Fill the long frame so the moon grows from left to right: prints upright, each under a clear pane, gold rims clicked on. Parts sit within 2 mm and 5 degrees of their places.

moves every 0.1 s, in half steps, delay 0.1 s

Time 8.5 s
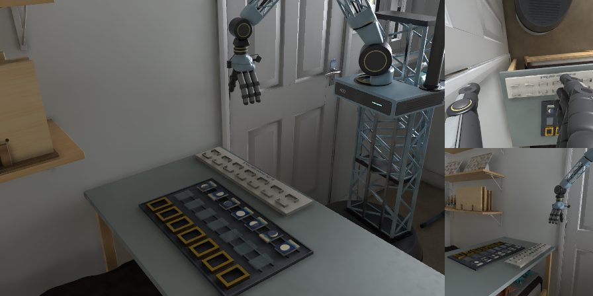C526 R519645694500600500545500411152t500408676i530590678m500590678r470590678e606504718

hold
B500500503
B500500510
B500500521
R501500498 B500500532
R502500496 B500500542
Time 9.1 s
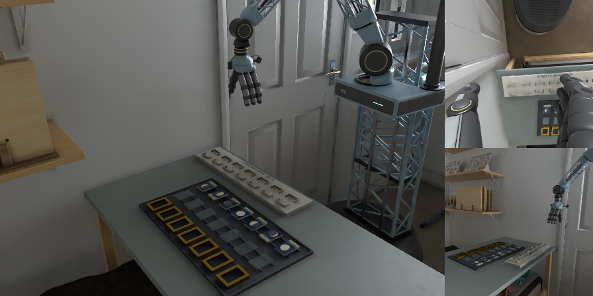C526 R520645685500600500550500413152t500408676i530590678m500590678r470590678e606504714

B500500551
B500500559
R501500498 B500500565
B500500570
B500500574
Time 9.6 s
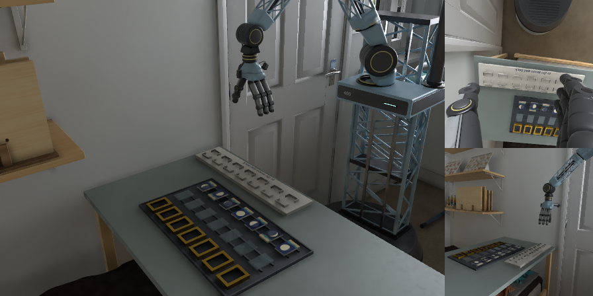C526 R530645651500600500568500426152t500408676i530590678m500590678r470590678e607504698

B500500577
R501498498 B500500578
B500500577
R500500500 B500500574
B500500570
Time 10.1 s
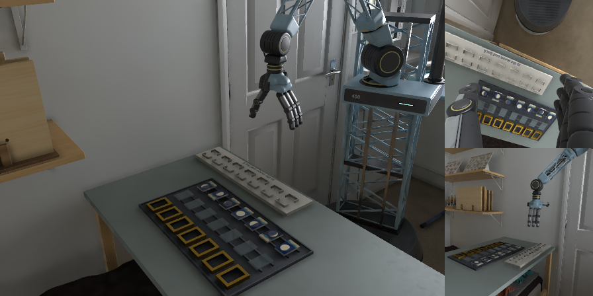C526 R552645612500600500585500448152t500408676i530590678m500590678r470590678e613504679

B500500565
B500500559
B500500551
B500500541
R497500501 B500500531
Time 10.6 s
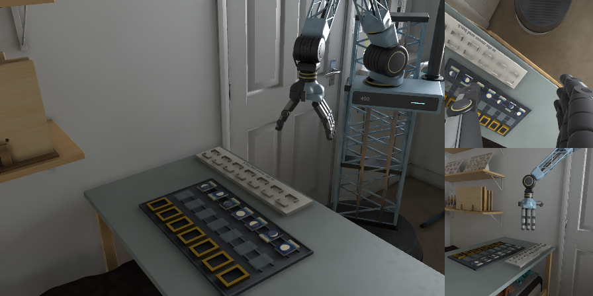C526 R574645589500600500594500466152t500408676i530590678m500590678r470590678e620504666

R496500503 B500500521
B500500511
B504500499
B515500486
R498500499 B529499472
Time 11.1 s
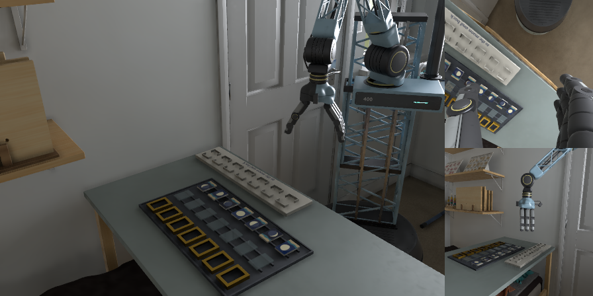C526 R577645585500600500595500469152t500408676i530590678m500590678r470590678e621504663

R495502497 B541499460
B551498452
B559497445
B564497440
R497502501 B564497441
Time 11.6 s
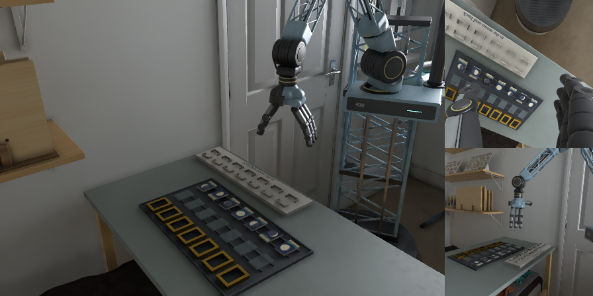C526 R545645580500600500588500452152t500408676i530590678m500590678r470590678e603504649

B562497442
B556497447
B548498455
B537498466
R504498500 B524499478
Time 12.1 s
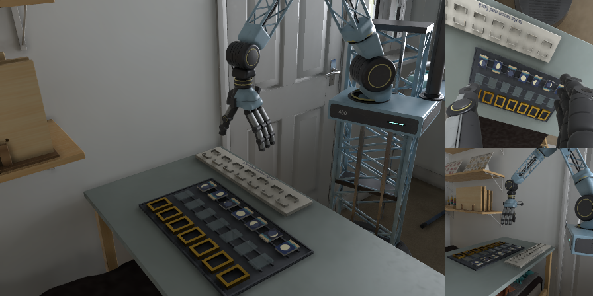C526 R513646580500600500578500437152t500408676i530590678m500590678r470590678e582504638

R503498499 B510499491
hold
hold
R500500500
hold
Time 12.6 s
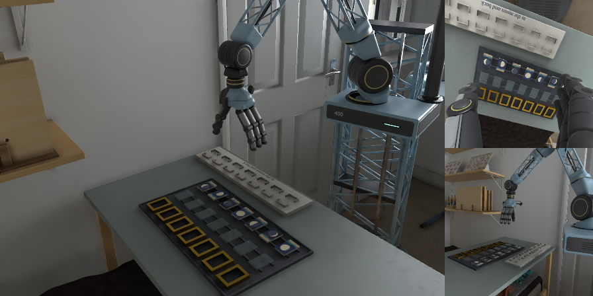C526 R510645580500600500577500436152t500408676i530590678m500590678r470590678e581504637

hold
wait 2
B500500500
Ri500506497r500506497
Ri500517492r500517492
Ri500522488r500522488
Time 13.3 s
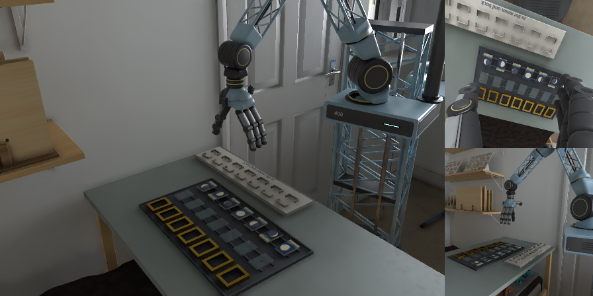C526 R510645580500600500577500436152t500408676i530593677m500590678r470593677e581504637

Ri500522487r500522487
Ri500518488r500518488
Ri500514489r500514489
hold
hold
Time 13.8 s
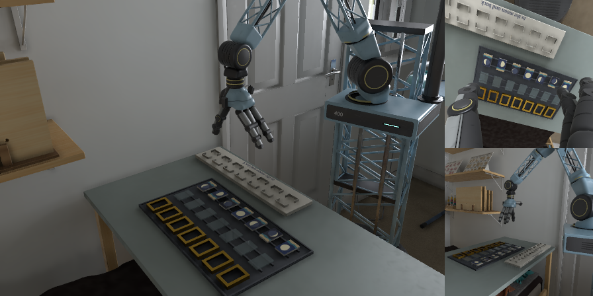C526 R510645580500600500577500436152t500407676i530622659m500590678r470622659e581504637

R506512487500502500500t500502500m500499500
R516524472500504500500t500505500m500495500
R528536449500506500500t500508500m500492500
R537542431500508500500t500510500m500490500
R543550419500510500500t500511500m500490500
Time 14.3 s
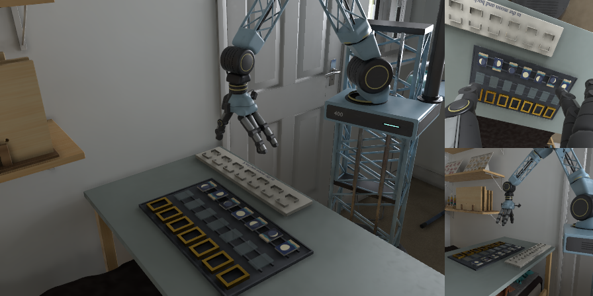C526 R514651573500600500575500433146t500414676i530625657m500583679r470625657e577506631

R545556415500510500500t500509500m500489500
R546560416500510500500t500507499m500490499
R546564416500510500500t500506499m500490499
R547570414499510502500t500506500m500490500
R546574416499510502500t500507500m500489500
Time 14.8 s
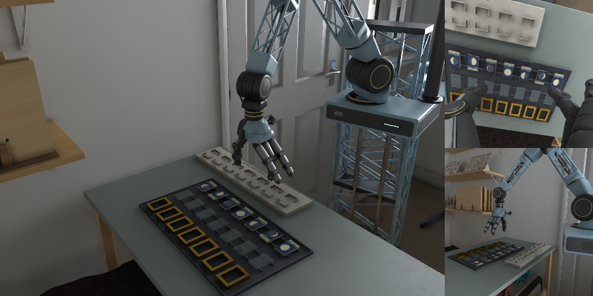C526 R526667551500600501568500426118t500426676i530625657m500567678r470625657e572514613

R546576416497510501500t500508500m500489500
R545578415498510499500t500509500m500488500
R545582415500508500500t500509500m500488500
R545584415499508502500t500509500m500488497
R542580425497508501500t500509500m500488491
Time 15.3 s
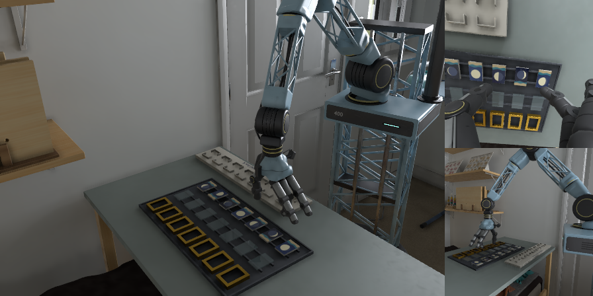C526 R538688529501600501561500421091t500436676i530625657m500550678r470625657e569529589

R534572436497508501500t500509499m500489486
R521558457499506502500t500509499m500490485
R513544473t500509500m500496493
R507528490t500510495m500496495
R501516498t500511490m500497498
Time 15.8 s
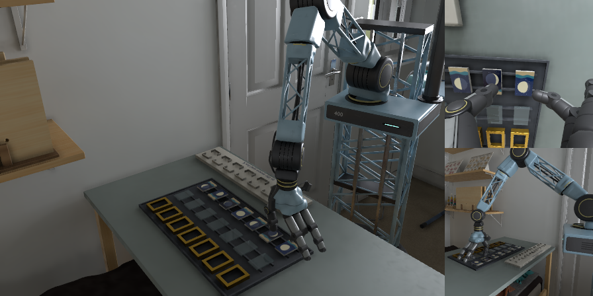C526 R545704516500600501557501418063t500448676i530625657m500535662r470625657e569539575

R500506500498500499500t500512485
Rt500511486
Rt500507496i500499501m500496499r500499501
Rt500507502i500495505m500485494r500495505
Rt500496502i500501500m500501500r500501500
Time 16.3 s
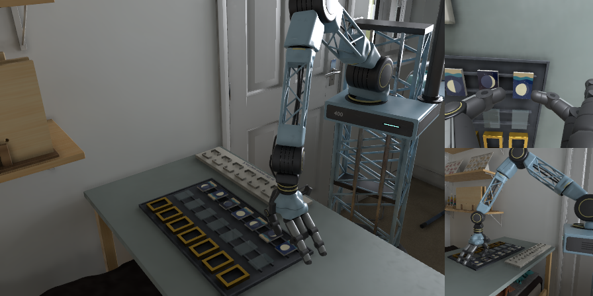C526 R546705516500600500557500418042t500465660i530624657m500531660r470624657e568540576

Rt500499496i500501499r500501499
Rt500500496m500507503
Ri500502498m500504501
R500502500t500501499r500503497
R504516493r500504496
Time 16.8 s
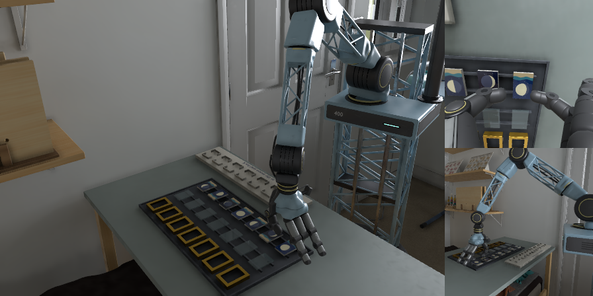C526 R546705516500600500557500418042t500465658i530622659m500531660r470622660e568540575

R506532487500502500500
R505534489
R502524496
R500512500
R500508500
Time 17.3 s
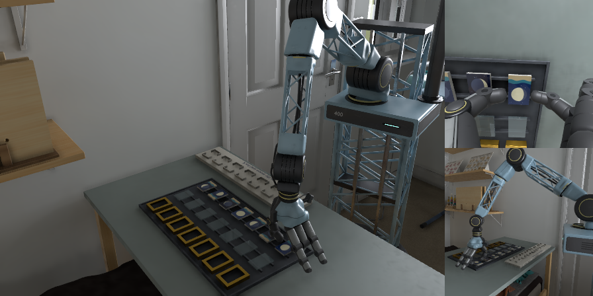C526 R546712514500600500556500417043t500466658i530623659m500532660r470622660e567545572

hold
hold
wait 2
Rt500503500i500502498m500499500r500503497
Rt500506500m500495500
Rt500506500
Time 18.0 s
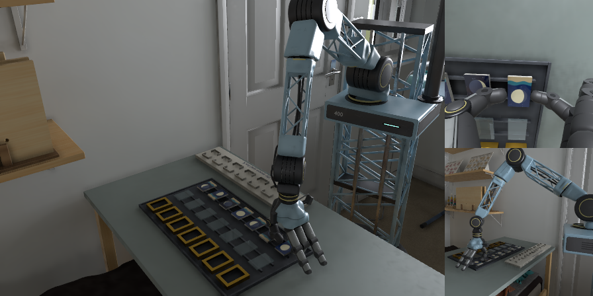C526 R546712514500600500556500417042t500467658i530623659m500532660r470621660e567545571

Rt500505500m500495500
Rt500499500m500499500
Rt500499499i500501499r500502498
Ri500499500m500499499r500501499
Rt500501499i500499501m500498499r500500499
R499496502m500498500r500500499
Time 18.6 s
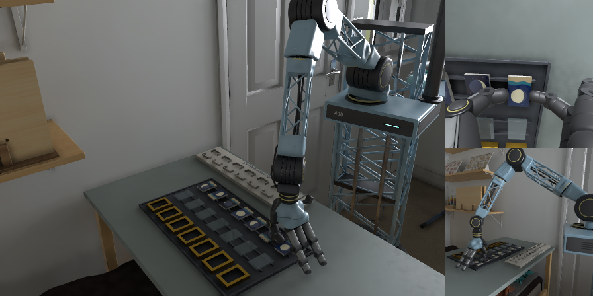C526 R546712514500600500556500417036t500469658i530619662m500528659r470619662e567545571

R500494500i500501499r500501499
R498488504
R495466520
R487442540i500499501
R477434573497500501500i500497502
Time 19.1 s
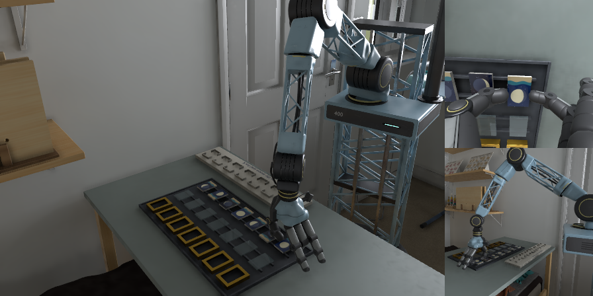C526 R545707517500600500556500417036t500469658i530619662m500528660r470616665e568539577

R466444599i500498501
R461462619498498499500
R458476624498498499500i500499501m500498499
R457488626498500499500
R457496626498500499500
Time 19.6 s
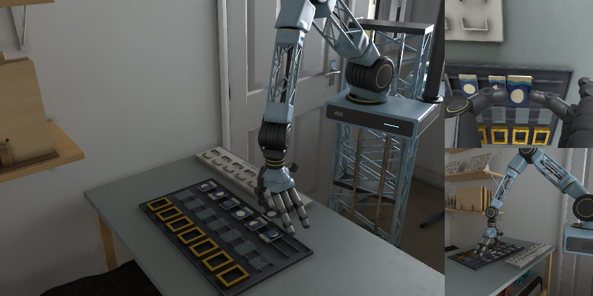C526 R536696544499600497557498418036t500469658i530617663m500528660r470616665e564527600

R459500627498500499500
R459500627498500499500
R457500626498500499500i500501499
R458500624497500501500
R459500623
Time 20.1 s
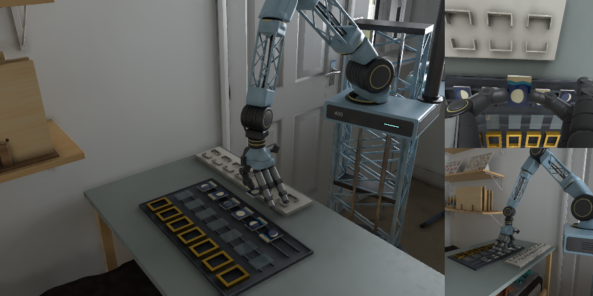C526 R524696577500600495557496418036t500469658i530616664m500528660r470616665e556523624

R460498621498500499500i500499500e489496586
R459500623498500499500e494496571
R458500624e499496560
R459500623497500501500e498498557
R462500622e496502572
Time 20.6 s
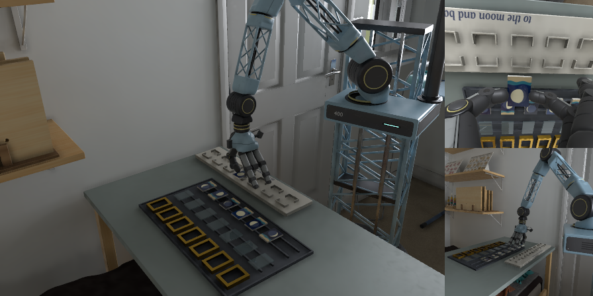C526 R513696610500600492557494418036t500469658i530615664m500528660r470616665e554522644

R460500621e494508589
R460500621499498502500e497512597
R459502623497498501500e499516596
R459506623e499520596
R461510615497500501500e498526589
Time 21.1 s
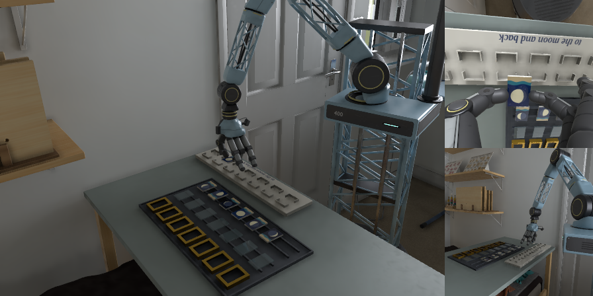C526 R503696642500599490558492419036t500469658i530615664m500528660r470616665e554526669

R467516602e497528577
R476520575e493528555
R486524547500500500500e488526532
R492524521e487520513
R497522505e487516503
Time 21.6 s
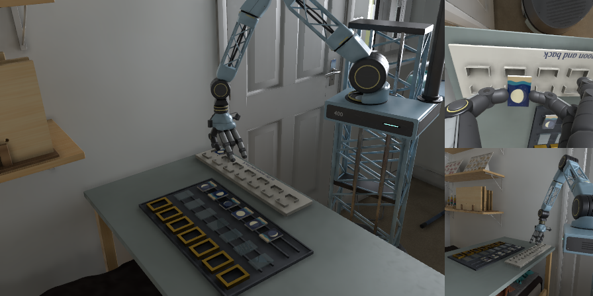C526 R496701662500599488558490419036t500469658i530615664m500528660r470616665e552533683

R500512500e493508496
Re497502496
hold
R500500500
hold
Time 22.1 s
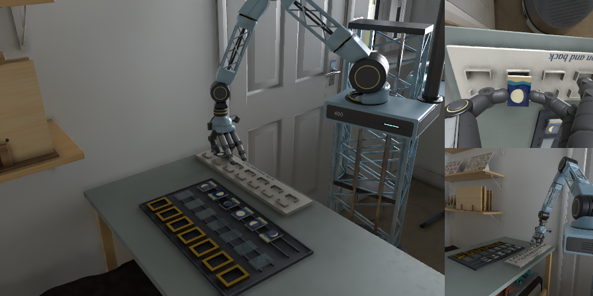C526 R495704662500599489558491419036t500469658i530615664m500528660r470616665e551534683

hold
R499514497
R497530496
R497530496
R498516499
R504504502
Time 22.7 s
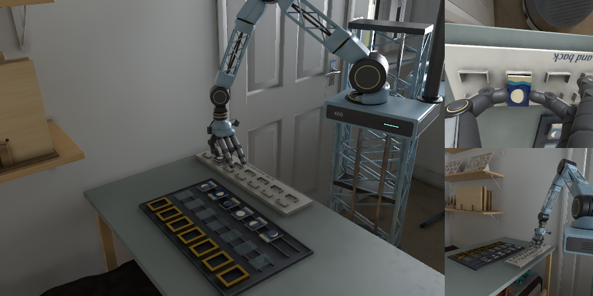C526 R495708662500599489558491419036t500469658i530615664m500528660r470616665e547538683

R504502504
R503506504504500496500
R500508500510500494500
R497510496511500496500
R499508497507500499500
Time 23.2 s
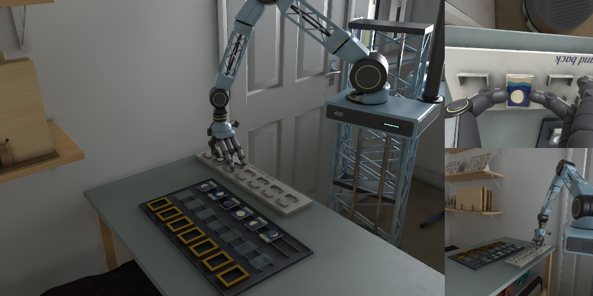C526 R495710663502600492558492419036t500469658i530615664m500528660r470616665e546538679

R502506501
hold
hold
hold
Rt500501500m500499499r500502499
R500496500t500500499m500499500r500501500
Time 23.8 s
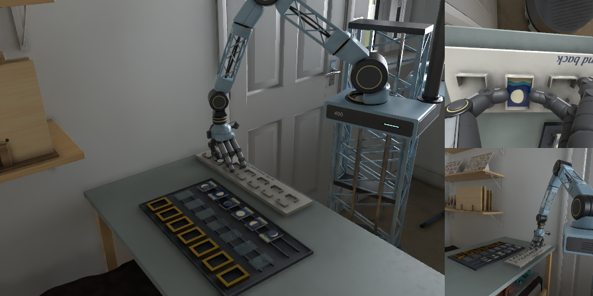C526 R495711662503600495558494419036t500469658i530615664m500528660r470616665e544539675

R500488500t500499500m500501500
R499480497e508484488
R495466482t500498500i500501500m500502500e512476475
R488454461503500499500t500497500i500505497m500503500r500504496e517470466
R480450432i500507495m500503500r500507494e512470448
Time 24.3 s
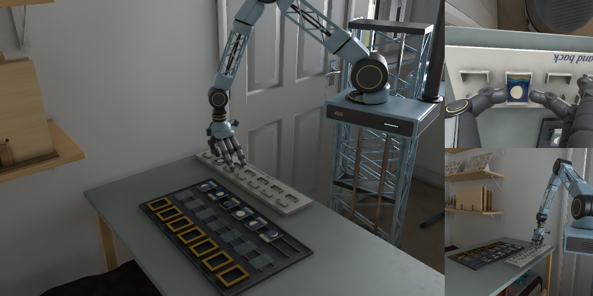C526 R495706660503600495558494419038t500468657i530616664m500530660r470616665e547534671

R472458408504502502500i500506495r500505496
R467472392i500504496r500505496
R466482385504502502500i500503497r500505496
R466494385r500505495
R466504385504500502500r500504496
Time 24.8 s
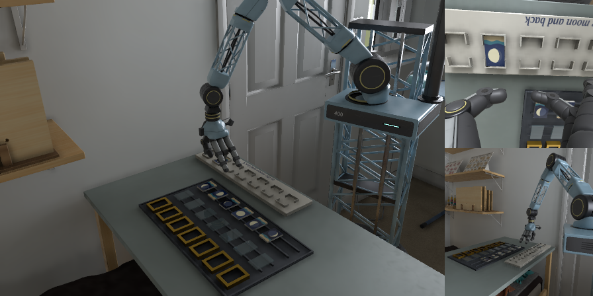C526 R487697634501600498557497418042t500466657i530624658m500532660r470621660e546531651

R469516395r500504496
R474522413503500504500
R483528440501502503500
R489530463
R495524484
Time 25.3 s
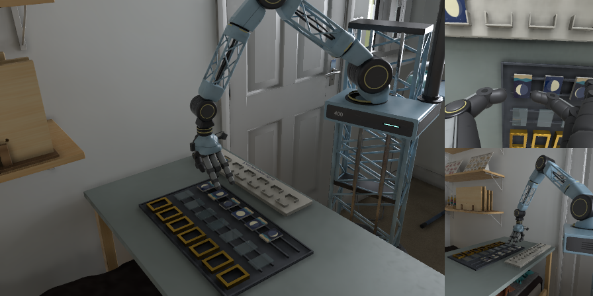C526 R481702612500600500556500417043t500466657i530624657m500532660r470621660e540539636

R497516496
R500506500
hold
hold
hold
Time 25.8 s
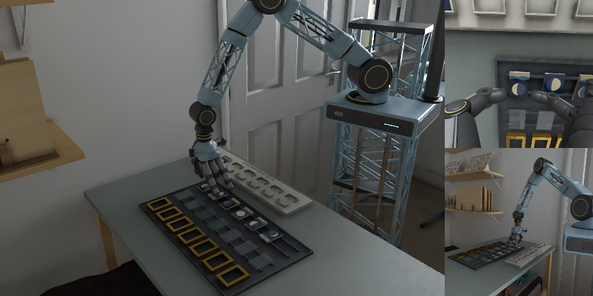C526 R480706610500600500556500417043t500466657i530624657m500532660r470621660e539540635

hold
R499516502
R501530503
R502534501r500505496
R500524500
R500514500
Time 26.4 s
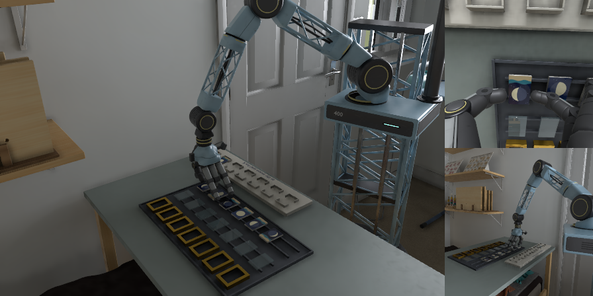C526 R480711611500600500556500417043t500466657i530624657m500532660r470623659e537543635

R500508500r500501499
hold
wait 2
Rt500504500m500497500
Rt500506500m500495500
hold
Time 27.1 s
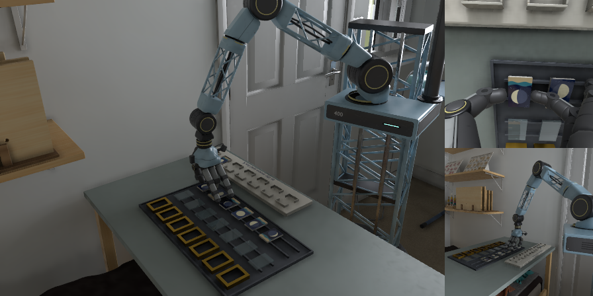C526 R480712611500600500556500417040t500467657i530624657m500531660r470625656e536545634

Rm500495500
Rt500499500i500499501m500498499r500498502
Ri500496503r500496503
R500500500t500500499i500494505r500496504
R500498500t500501499i500494505r500496503
R500494500m500498500r500495504
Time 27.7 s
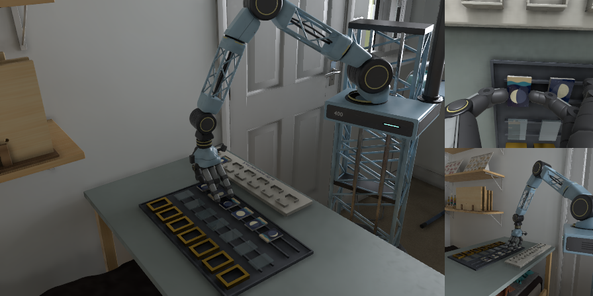C526 R480712611500600500556500417036t500469658i530620661m500528659r470622660e536545635

R500494500t500501500i500497503
R511480501r500496503
R526456502
R551438501497498501500t500502500i500499500
R580440502494498499500i500501499
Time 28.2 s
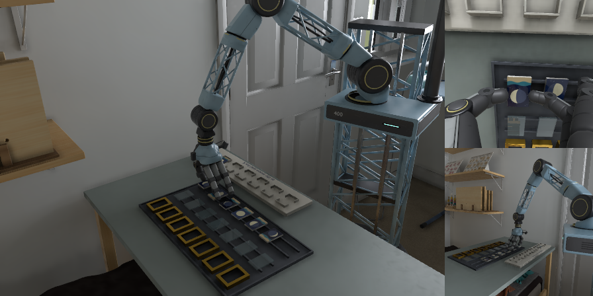C526 R484706611500600499556500417036t500469658i530616664m500528660r470616664e542537636

R599454503494498499500i500500499
R610470503492498498500i500499500
R613484503492498498500
R614496505492498498500
R607508504492498498500
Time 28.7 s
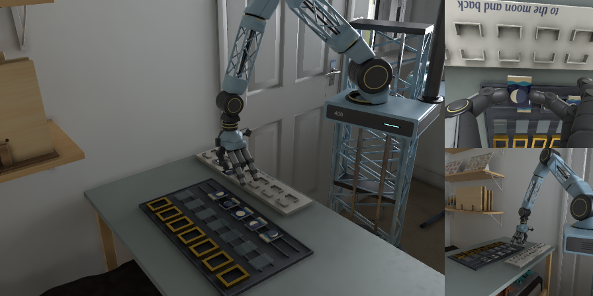C526 R511697612499600493558495418035t500469658i530615664m500528660r470616664e554523642

R595516503494498499500
R572520503494498499500
R547522501
R524524501
R509522500
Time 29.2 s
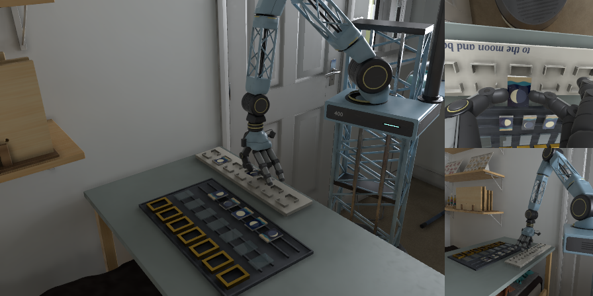C526 R530701613499599488559491420035t500469658i530615664m500528660r470616664e554523643

R503516499
hold
hold
hold
R500500500
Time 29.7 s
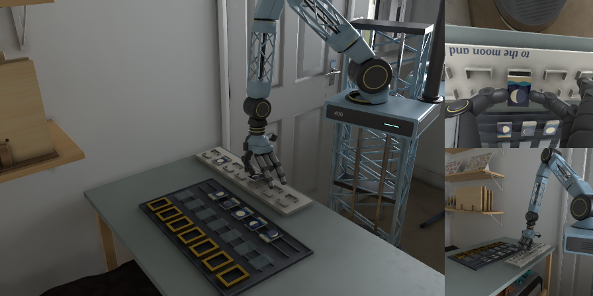C526 R530704613500599488559490420035t500469658i530615664m500528660r470616664e553524642

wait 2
R504512497
R505524494500502500500
R504526496
R502516501
R503506504
R502502505
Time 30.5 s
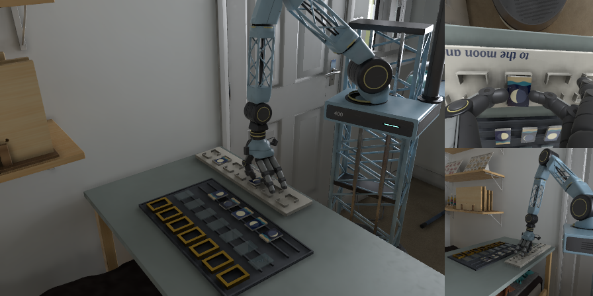C526 R531709612500599488558490419035t500469658i530615664m500528660r470616664e549528640

R503506504506500496500
R502508501512500495500
R499510497511500496500
R499510497508500497500
hold
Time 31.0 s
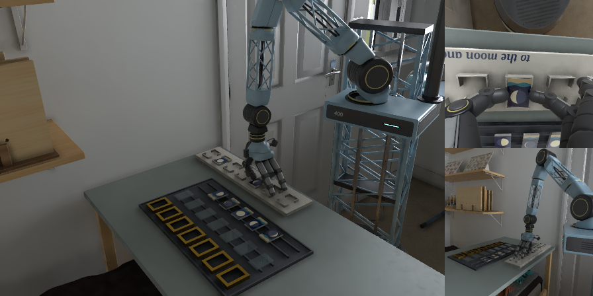C526 R532710612502600494558493419035t500469658i530615664m500528660r470616664e549529633

hold
R500500500
hold
hold
hold
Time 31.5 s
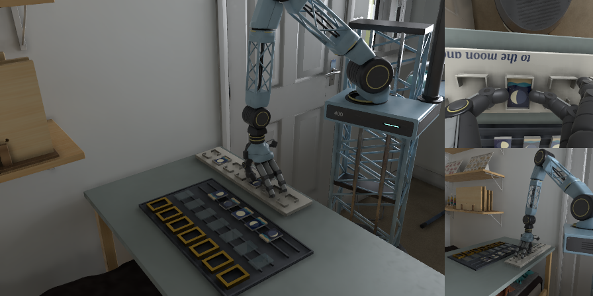C526 R531711612503600495558494418035t500469658i530615664m500528660r470616664e549529631

hold
R500498500t500501500m500499500
R500490500t500499500m500501500
R498478499
R483460494t500498500m500502500
R462446483t500497500i500504497m500504500r500504497e533466505
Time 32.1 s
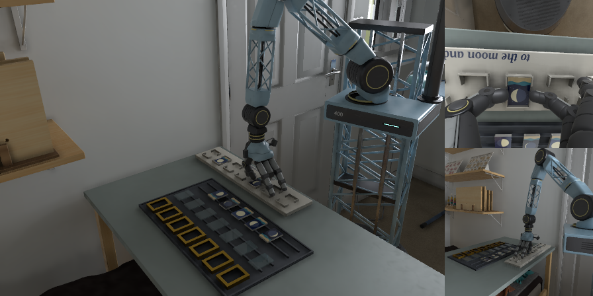C526 R531708612503600495558495418037t500469658i530615664m500529660r470616664e552526632

R431448468502500501500i500507495m500503500r500506495e527476491
R403458456504502502500r500507494e509494482
R386476450505502503500i500505496r500505496
R384492451i500504497r500504497
R394510452504500502500
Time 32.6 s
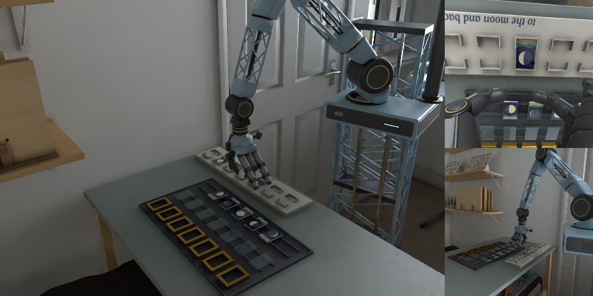C526 R509698602502600498557497418042t500466658i530622659m500532660r470623658e552526628

R410522460503502504500
R438530471503502504500
R463534484
R483528494
R496520500
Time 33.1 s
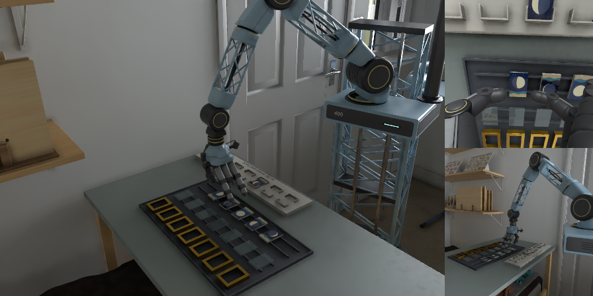C526 R491704594501600500556500417042t500466658i530625657m500532660r470625657e544537622

R500508500
hold
hold
hold
hold
R502514501
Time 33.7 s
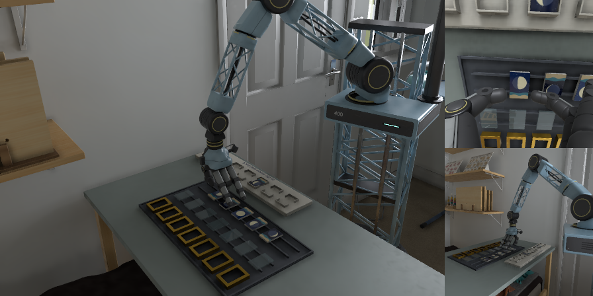C526 R491706594500600500556500417042t500466658i530625657m500532660r470625657e544538622

R503528499
R503532499
R500522500
R500514500
R500508500
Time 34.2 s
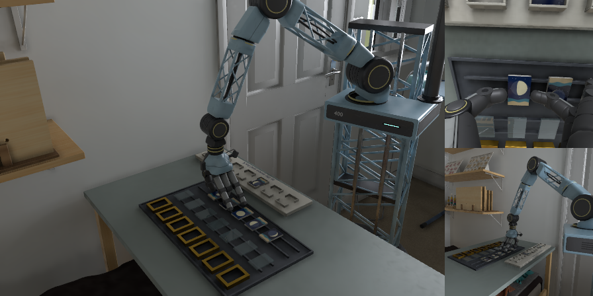C526 R491712594500600500556500417042t500466658i530625657m500532660r470625657e541542620

hold
hold
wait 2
Rt500503500m500498500
Rt500506500m500495500
Rm500495500
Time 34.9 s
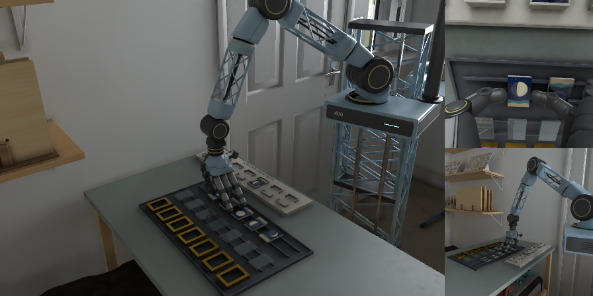C526 R491712594500600500556500417041t500467658i530625657m500531660r470625657e541542620

Rt500505500m500495500
Rt500500499m500498499
Ri500497502m500498499r500498502
Ri500496503r500496503
R500498500i500495504r500496503
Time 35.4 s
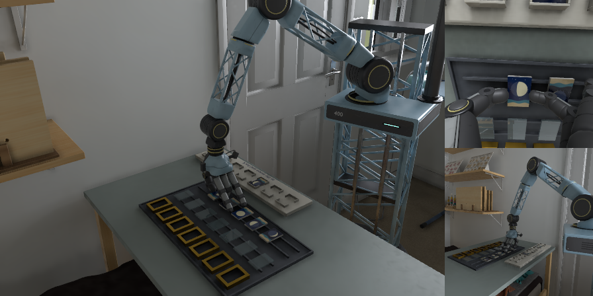C526 R491712594500600500556500417036t500469658i530623658m500528660r470624658e541542620

R500496500i500495504r500497502
R500494500t500502500i500495504m500498500r500495504
R502488501
R502466505500510500500
R504446513499522502500
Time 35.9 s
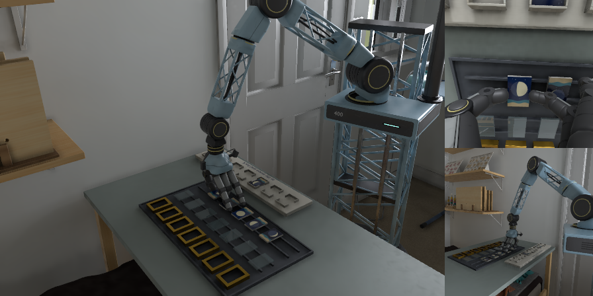C526 R491709595500600500554500416035t500469658i530616663m500528661r470616664e543539621

R506440523499540502500t500501499i500499501
R511446532498554499500
R511462537498564499500
R513476542497568501500
R513488540497570501500
